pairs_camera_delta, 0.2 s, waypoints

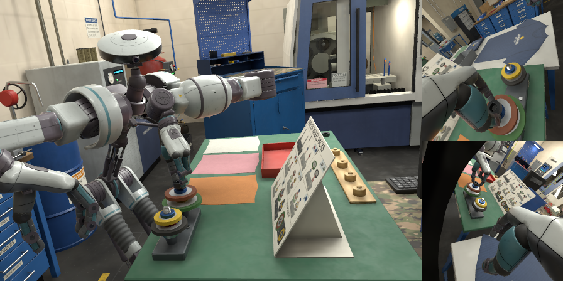R -290 180 656, 11 96 27, 80 -25 55, 58, tips 21 18 154, 30 97 155, 6 97 155. L -98 123 1056, 11 95 28, -52 -18 83, 18, tips 21 -30 153, 23 -82 155, 9 -56 79. Base. Camera 546, -11 -95 -28

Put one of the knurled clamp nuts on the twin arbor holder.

R: position x=+0 y=+0 z=+0 grip=+1 thumb thumb_x=+0 thumb_y=+0 thumb_z=+0 index index_x=+0 index_y=+0 index_z=+0 middle middle_x=+0 middle_y=+0 middle_z=+0 | L: position x=+0 y=+2 z=+1 grip=-15 thumb thumb_x=+1 thumb_y=-13 thumb_z=-2 index index_x=+2 index_y=+12 index_z=-3 middle middle_x=+0 middle_y=+1 middle_z=+1 | base forward=+0 left=+0 turn_left=+0.0
